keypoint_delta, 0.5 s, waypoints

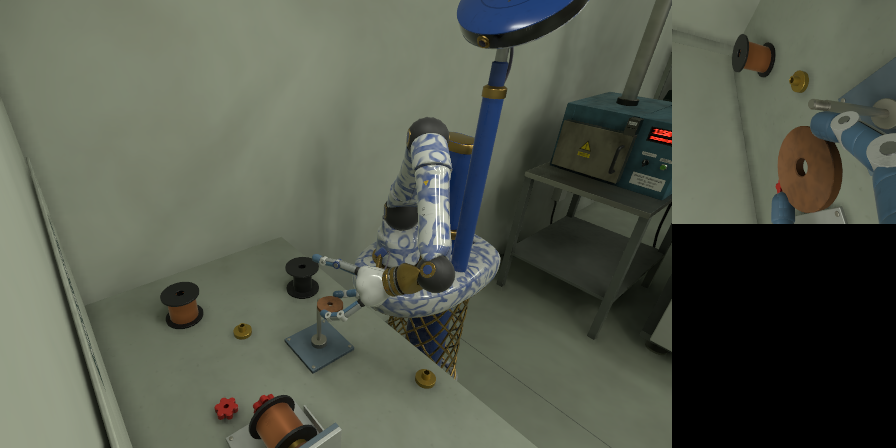R 1 596 726, -79 50 35, 39 86 -34, 97, tips 0 -90 144, 26 14 150, -44 24 147. Base. Camera 796, 1 49 87, 100 -2 0

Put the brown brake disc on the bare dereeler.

R475514540505502496491481520t500501500i492500498m509497499 B500500500
